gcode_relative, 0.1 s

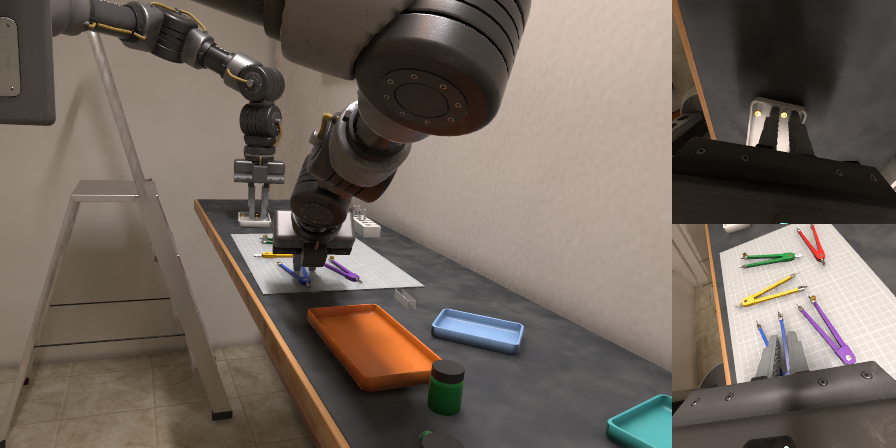R 473 -78 22, 26 70 -67, 94 -34 0, 12. L 553 324 16, 0 0 -100, 94 -33 0, 15. Base. Camera 105 -786 257, 50 84 -21, 87 -50 6

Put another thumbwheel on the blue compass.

T2 G91 G1 X-0.7 Y-0.1 Z-0.1 A0.0 B0.0 C0.0 S14.8
